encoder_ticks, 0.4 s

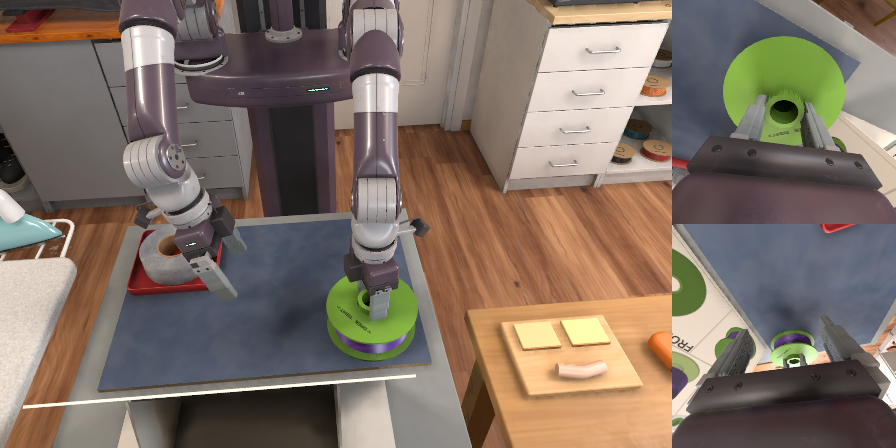R joints -2 49 21 60 24 49 -98, 580 -99 156, 4 31 -95, -100 9 -1, 94. L joints -6 68 14 46 0 52 -70, 604 132 76, 0 0 -100, 97 24 0, 49. Torso joints 747. Base. Camera 1146 38 755, -74 5 -67, 8 100 -2
2022,2606,2283,2735,2322,2609,928,94,1980,2819,2211,2567,2048,2641,1252,49,747,0,0,2048

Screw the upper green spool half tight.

2022,2612,2280,2730,2321,2613,930,94,1981,2836,2205,2555,2049,2643,766,39,747,0,0,2048
